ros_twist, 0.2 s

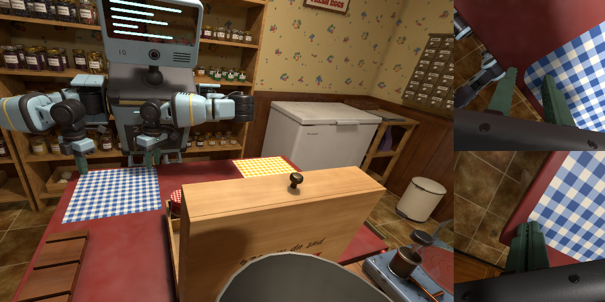R 346 -257 13, 3 3 -100, 71 71 4, 1. L 346 -26 20, 2 -4 -100, 71 -70 4, 31. Base. Camera 1106 -41 468, -83 34 -45, 33 94 11

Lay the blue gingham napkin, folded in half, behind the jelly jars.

right_twist: {linear: {x: 0.000, y: 0.000, z: 0.000}, angular: {x: 0.00, y: 0.00, z: 0.00}}
right_gripper: {position: 0.000}
left_twist: {linear: {x: 0.013, y: -0.012, z: -0.027}, angular: {x: 0.00, y: 0.00, z: 0.00}}
left_gripper: {position: 0.031}
cmd_vel: {linear: {x: 0.000, y: 0.000}, angular: {z: 0.00}}
